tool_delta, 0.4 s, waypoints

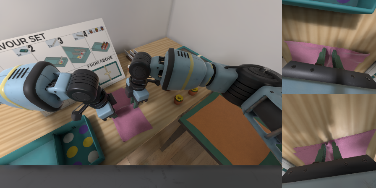R -33 417 256, -16 98 -8, 47 1 -88, 21. L -123 418 206, 16 98 9, -48 0 88, 21. Base. Head 0 53. Camera 433, 0 80 60, 100 0 0

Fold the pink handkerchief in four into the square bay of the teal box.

R501500506500500500493 L501500505500501500491 B500500500
